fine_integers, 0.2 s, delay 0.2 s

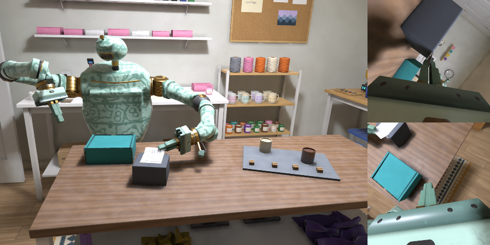R 594 -194 187, 37 35 -86, 67 -74 -2, 0. L 689 187 86, 26 -94 -21, 39 -10 91, 5. Base. Camera 1704 80 528, -93 18 -31, 18 98 2
59363,-19360,18719,-26589,-10143,-7186,0,68891,18747,8601,16986,5529,-669,495,0,0,0

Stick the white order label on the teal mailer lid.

59359,-19356,18722,-26589,-10144,-7186,19,68887,18672,8931,16976,5562,-648,194,-3,-16,-1
